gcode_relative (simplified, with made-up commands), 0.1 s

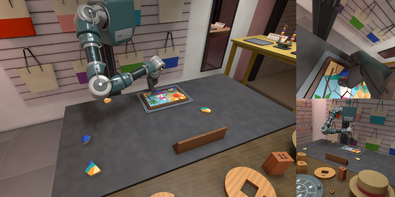R 278 46 40, 11 -8 -99, -79 59 -14, 39, tips 15 9 124, 15 83 126, 7 44 70, -10 41 61, -22 40 55. Base. Camera 807 -601 562, -53 62 -58, 77 64 -3

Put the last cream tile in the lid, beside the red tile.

G91 G1 X5.2 Y-5.4 Z7.7 A0.2 B0.7 C-2.0 S40.3
M100 (middle) 0.8 0.4 1.0
